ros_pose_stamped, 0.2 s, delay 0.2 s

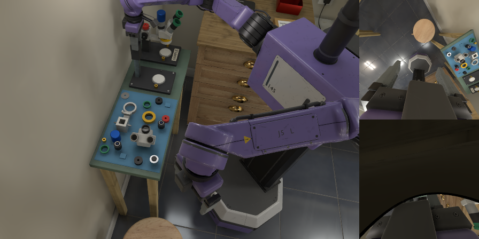R 378 -580 215, 0 0 -100, -68 -73 0, 36. L 576 113 405, 0 0 -100, 0 -100 0, 94. Camera 749 259 1012, -34 -44 -83, -85 53 6
right_pose: {position: {x: 0.3779, y: -0.5798, z: 0.2152}, orientation: {x: -0.931, y: 0.366, z: 0.002, w: 0.001}}
right_gripper: {position: 0.0355}
left_pose: {position: {x: 0.5758, y: 0.1129, z: 0.4050}, orientation: {x: -1.000, y: 0.000, z: 0.000, w: 0.000}}
left_gripper: {position: 0.0940}

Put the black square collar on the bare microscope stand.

right_pose: {position: {x: 0.3774, y: -0.5796, z: 0.1528}, orientation: {x: -0.931, y: 0.366, z: 0.002, w: 0.000}}
right_gripper: {position: 0.0253}
left_pose: {position: {x: 0.5759, y: 0.1131, z: 0.4049}, orientation: {x: -1.000, y: 0.000, z: 0.000, w: 0.000}}
